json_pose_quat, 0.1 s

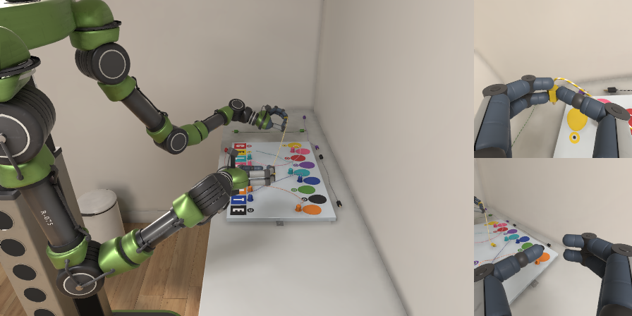R 556 48 1121, 83 55 -11, 56 -79 25, 25, tips 0 -22 129, 12 21 130, -12 21 131. L 678 642 1023, 92 38 -7, 30 -82 -48, 5, tips 0 12 128, 12 -8 130, -12 -12 130. Base. Camera 500 -774 1629, -3 87 -50, 100 2 -3
{"right": {"position": [0.556, 0.048, 1.121], "rotation": [0.113, -0.681, -0.304, -0.656], "gripper": 0.025, "thumb": [0.000, -0.022, 0.129], "index": [0.012, 0.021, 0.130], "middle": [-0.012, 0.021, 0.131]}, "left": {"position": [0.678, 0.642, 1.023], "rotation": [0.293, -0.732, 0.041, -0.614], "gripper": 0.005, "thumb": [0.000, 0.012, 0.128], "index": [0.012, -0.008, 0.130], "middle": [-0.012, -0.012, 0.130]}, "base": [0.000, 0.000, 0.000]}

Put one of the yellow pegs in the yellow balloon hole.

{"right": {"middle": [-0.012, 0.020, 0.131]}, "left": {"position": [0.683, 0.654, 0.979], "rotation": [0.242, -0.766, -0.057, -0.592], "gripper": 0.002, "thumb": [0.000, 0.011, 0.127], "index": [0.012, -0.006, 0.129], "middle": [-0.012, -0.009, 0.129]}}
